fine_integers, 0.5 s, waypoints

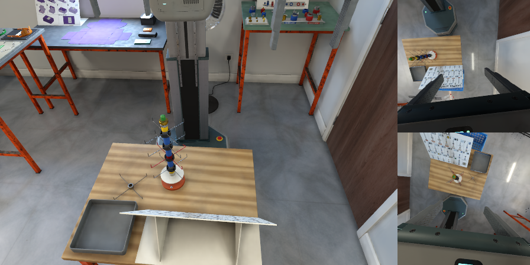R 506 -132 658, 0 0 -100, 0 -100 0, 128. L 667 319 633, 0 0 -100, 0 100 0, 128. Base. Camera 1227 86 898, -71 -2 -70, 0 100 -3
50577,-13167,65829,31408,2,-38,12800,66688,31942,63259,25,-31391,16,12800,0,0,0

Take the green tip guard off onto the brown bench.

57897,-6882,49929,31201,-3774,-37,12800,66681,31956,63358,20,-31407,11,12800,3,2,-1
